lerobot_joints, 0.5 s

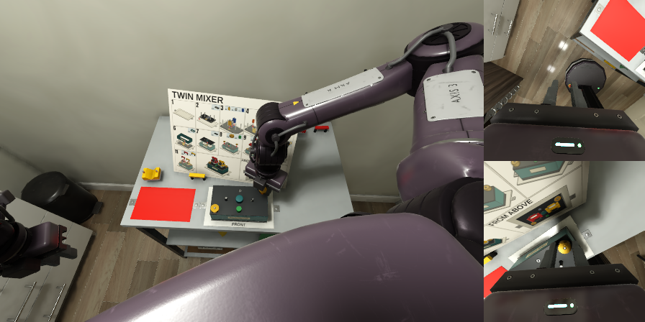R joints 94 51 -123 121 -63 -12 -148, 354 -206 79, -1 -1 -100, -82 -57 1, 30. L joints 116 77 -122 131 -82 0 -37, 341 302 192, 0 0 -100, 1 -100 0, 24. Torso joints 840. Base. Head -24 57. Camera 119 -27 688, 50 -22 -84, -40 -92 0
{"right_j1.pos": 94.3, "right_j2.pos": 50.8, "right_j3.pos": -123.1, "right_j4.pos": 120.9, "right_j5.pos": -62.9, "right_j6.pos": -12.4, "right_j7.pos": -148.5, "right_grip.pos": 28, "left_j1.pos": 115.9, "left_j2.pos": 76.7, "left_j3.pos": -121.6, "left_j4.pos": 131.2, "left_j5.pos": -81.6, "left_j6.pos": 0.1, "left_j7.pos": -36.6, "left_grip.pos": 22, "t1.pos": 840.2, "forward.pos": 0.0, "left.pos": 0.0, "turn_left.pos": 0.0, "pan.pos": -23.8, "tilt.pos": 56.9}

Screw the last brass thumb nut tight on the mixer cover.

{"right_j1.pos": 94.2, "right_j2.pos": 50.8, "right_j3.pos": -123.1, "right_j4.pos": 120.9, "right_j5.pos": -63.0, "right_j6.pos": -12.3, "right_j7.pos": -148.0, "right_grip.pos": 21, "left_j1.pos": 115.9, "left_j2.pos": 76.7, "left_j3.pos": -121.5, "left_j4.pos": 131.2, "left_j5.pos": -81.6, "left_j6.pos": 0.2, "left_j7.pos": -36.6, "left_grip.pos": 22, "t1.pos": 840.2, "forward.pos": 0.0, "left.pos": 0.0, "turn_left.pos": 0.0, "pan.pos": -23.8, "tilt.pos": 56.9}
